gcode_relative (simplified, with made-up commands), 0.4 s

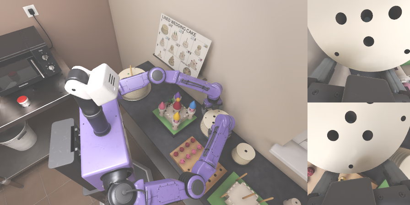R 653 -40 149, 19 10 -98, 91 -38 14, 91. L 694 126 157, 14 -5 -99, -98 10 -15, 90. Base. Camera 169 -377 1073, 16 59 -79, 96 -28 -2

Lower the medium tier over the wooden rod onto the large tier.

T1 G91 G1 X-40.8 Y2.3 Z78.5 A-1.5 B0.9 C-7.7 S89.3
T2 G91 G1 X-21.3 Y1.5 Z78.5 A-1.0 B0.6 C-7.2 S88.7
